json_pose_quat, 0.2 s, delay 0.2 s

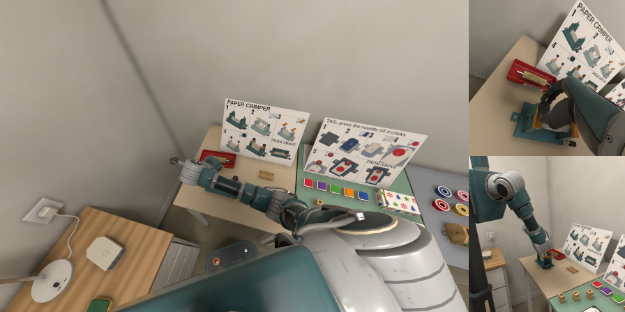R 479 -12 107, 1 1 -100, 73 -68 0, 21, tips 16 27 124, 24 63 125, 6 64 126, -10 43 56, -22 42 50. Base. Head -17 57. Camera 122 -21 779, 51 -16 -84, -29 -96 0
{"arm": {"position": [0.479, -0.012, 0.107], "rotation": [0.003, -0.917, -0.400, -0.005], "gripper": 0.021, "thumb": [0.016, 0.027, 0.124], "index": [0.024, 0.063, 0.125], "middle": [0.006, 0.064, 0.126], "ring": [-0.010, 0.043, 0.056], "little": [-0.022, 0.042, 0.050]}, "base": [0.000, 0.000, 0.000], "head": [-0.294, 1.000]}

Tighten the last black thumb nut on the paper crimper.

{"arm": {"position": [0.477, -0.013, 0.108], "rotation": [-0.001, -0.921, -0.390, -0.001], "gripper": 0.028, "thumb": [0.016, 0.024, 0.124], "index": [0.025, 0.067, 0.125], "middle": [0.006, 0.069, 0.126], "ring": [-0.010, 0.042, 0.056]}}
